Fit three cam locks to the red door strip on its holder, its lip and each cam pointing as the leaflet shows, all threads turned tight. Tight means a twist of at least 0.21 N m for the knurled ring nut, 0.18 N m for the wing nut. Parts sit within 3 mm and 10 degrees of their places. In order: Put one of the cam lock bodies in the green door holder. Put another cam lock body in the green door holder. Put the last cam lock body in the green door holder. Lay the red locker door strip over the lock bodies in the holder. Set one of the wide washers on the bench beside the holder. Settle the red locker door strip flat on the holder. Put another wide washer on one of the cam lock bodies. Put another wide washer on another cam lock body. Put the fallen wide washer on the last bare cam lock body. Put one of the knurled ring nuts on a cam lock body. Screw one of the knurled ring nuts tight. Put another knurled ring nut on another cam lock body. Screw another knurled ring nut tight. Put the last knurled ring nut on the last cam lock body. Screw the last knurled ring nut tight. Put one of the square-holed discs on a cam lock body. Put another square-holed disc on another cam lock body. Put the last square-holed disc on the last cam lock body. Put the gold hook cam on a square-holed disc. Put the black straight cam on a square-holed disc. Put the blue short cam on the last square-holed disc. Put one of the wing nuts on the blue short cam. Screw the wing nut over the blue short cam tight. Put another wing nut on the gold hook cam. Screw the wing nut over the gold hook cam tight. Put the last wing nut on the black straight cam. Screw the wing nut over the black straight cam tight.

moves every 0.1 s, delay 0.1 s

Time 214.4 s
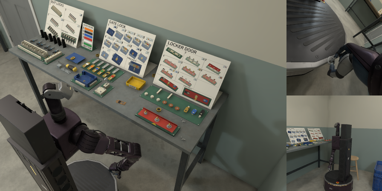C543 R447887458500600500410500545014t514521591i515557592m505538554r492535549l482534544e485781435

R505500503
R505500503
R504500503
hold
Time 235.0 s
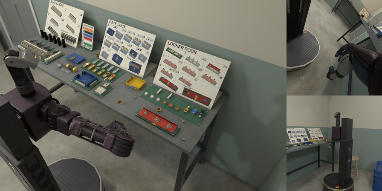C543 R443780453500600500420500560021t514516591i514563592m505537562r492534556l482533550e476700388

R500524500e500524500
R500524501e500524499
R499525501e500525500
R499523500e500524499
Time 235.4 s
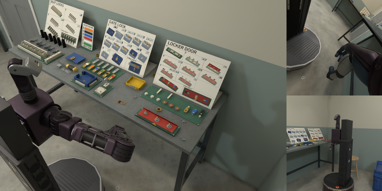C543 R443790453500600500420500560021t514516591i514563592m505537562r492534556l482533550e476710388

R499524500e500524499
R499524500e500524499
R499524501e500525500
R499523501e500524499
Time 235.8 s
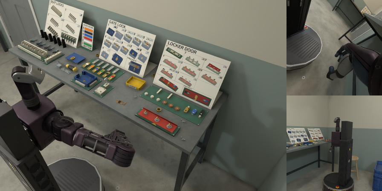C543 R443800453500600500420500560021t514516591i514563592m505537562r492534556l482533550e476720388

R500525500e500525500
R500525500e499525499
R500522501e500522500
R499520500e500520500
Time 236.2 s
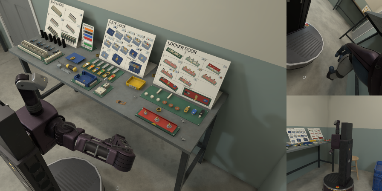C543 R443809453500600500420500560021t514516591i514563592m505537562r492534556l482533550e476729388

R499521501e500522500
R499522500e499524498
R499524500e500524499
R500523500e500523499
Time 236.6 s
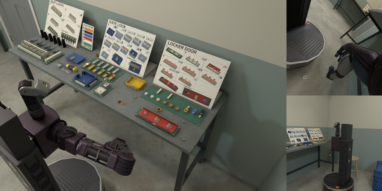C543 R443818453500600500420500560021t514516591i514563592m505537562r492534556l482533550e476738388

R500524501e500524500
R499522500e500523499
R499521500e499523499
R500518501e499521498
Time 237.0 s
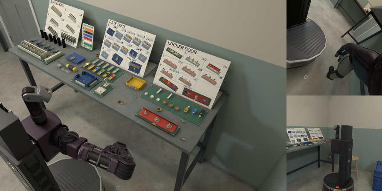C543 R443827453500600500420500560021t514516591i514563592m505537562r492534556l482533550e476748388

R499516500e499519498
R499512500e499515498
R499508500e500510499
R500504501
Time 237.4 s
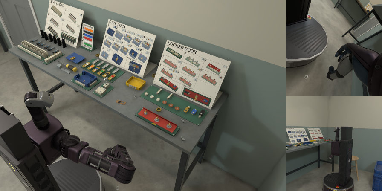C543 R443833453500600500420500560021t514516591i514563592m505537562r492534556l482533550e476754387

R500502501
hold
R499501500
hold
hold
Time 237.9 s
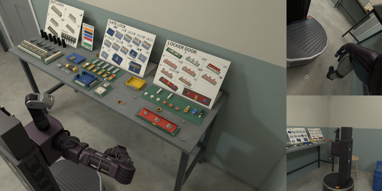C543 R443834453500600500420500560021t514516591i514563592m505537562r492534556l482533550e476754388

hold
R499503500
R500507500e499508499
R500513500e499514499
R500519500e500519500
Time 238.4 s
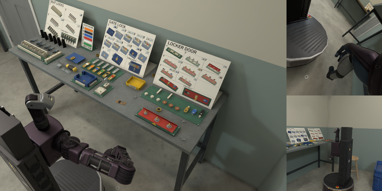C543 R443837453500600500420500560021t514516591i514563592m505537562r492534556l482533550e476757388

R499523500e500522501
R499527501e501525502
R499527500e500525501
R500523501e500522501
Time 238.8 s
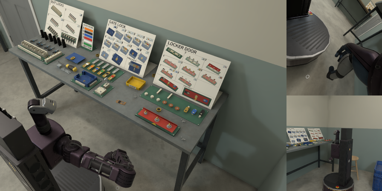C543 R443847453500600500420500560021t514516591i514563592m505537562r492534556l482533550e476766388

R500519500e500518500
R500516500e500517500
R499520500e500520500
R499521500e500522500
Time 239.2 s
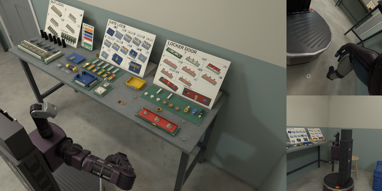C543 R443855453500600500420500560021t514516591i514563592m505537562r492534556l482533550e476774388

R500523500e500523500
R500523501e500524499
R500524500e500525499
R499525500e500526500
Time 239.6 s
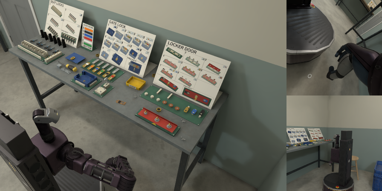C543 R443864453500600500420500560021t514516591i514563592m505537562r492534556l482533550e476783388

R499525500e500525500
R499524501e500525500
R500524500e500524499
R500525500e500525500
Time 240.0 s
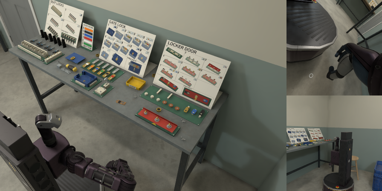C543 R443874453500600500420500560021t514516591i514563592m505537562r492534556l482533550e476793388

R500525500e500525500
R500525501e500525500
R499522500e500523499
R499521500e499523498
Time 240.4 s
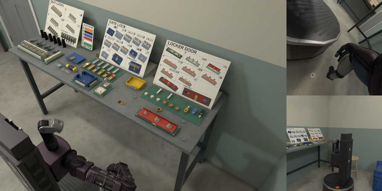C543 R443884453500600500420500560021t514516591i514563592m505537562r492534556l482533550e476803388

R500516500e499520497
R500512500e499515497
hold
hold
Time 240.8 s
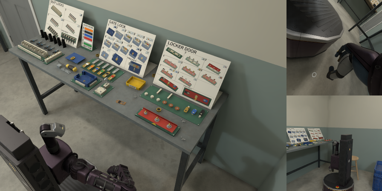C543 R443889453500600500420500560021t514516591i514563592m505537562r492534556l482533550e476809387

hold
hold
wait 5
R500501500
hold
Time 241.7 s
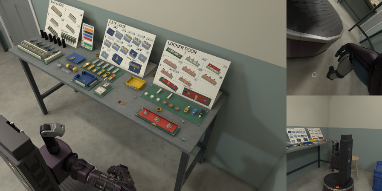C543 R443889453500600500420500560021t514516591i514563592m505537562r492534556l482533550e476809387

hold
R500500501
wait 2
R501505501
R501513502
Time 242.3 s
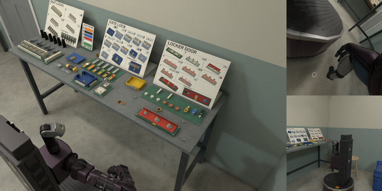C543 R443890453500600500420500560021t514516591i514563592m505537562r492534556l482533550e476809388

R502525504
R504536505
R505549507
R506557509
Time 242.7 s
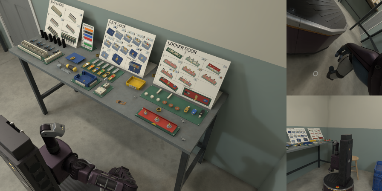C543 R445903455499600500420500560021t514516591i514563592m505537562r492534556l482533550e478815396

R506562509
R506563508
R504559506e488543522
R503553504
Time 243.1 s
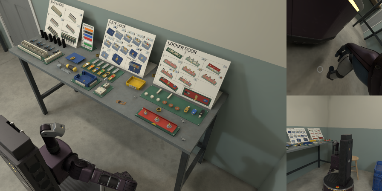C543 R447928458499600500420499560021t514516591i514563592m505537562r492534556l482533550e476832407

R502544502
R501535500
R500523500
R500513500
